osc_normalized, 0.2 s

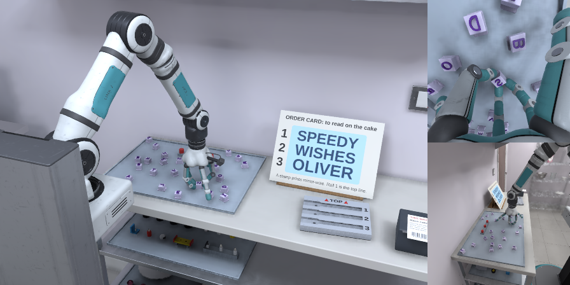R 513 -146 21, 0 0 -100, -38 93 0, 23, tips 0 -19 146, 112 -36 130, 12 17 147, -12 16 147, -112 -36 130. Base. Camera -716 -707 860, 83 34 -45, 37 -93 -2

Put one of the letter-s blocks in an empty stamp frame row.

[0.006, 0.001, 0.001, 0.000, 0.000, 0.000, 0.92, 0.000, 0.007, -0.001, 0.000, 0.000, 0.000, -0.007, -0.007, -0.002, 0.007, -0.007, -0.002, 0.000, 0.000, 0.000, 0.000, 0.000, 0.000]
